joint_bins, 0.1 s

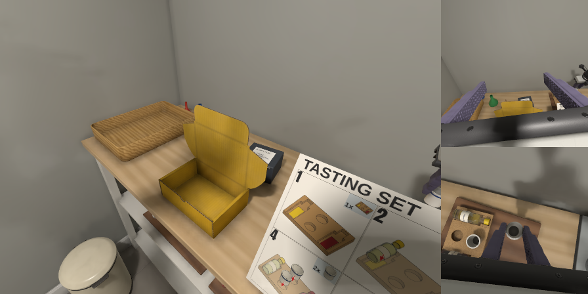R joints 116 75 -117 93 -103 74 55, 520 -533 126, 33 -24 -91, -58 -81 1, 37. L joints 99 36 -22 109 -102 96 32, 453 138 592, 77 -57 -27, -59 -81 3, 128. Torso joints 392. Base. Camera 158 1 500, 83 1 -56, 1 -100 0

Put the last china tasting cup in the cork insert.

133 122 125 126 140 124 106 67 128 128 128 128 128 128 128 255 128 128 128 128
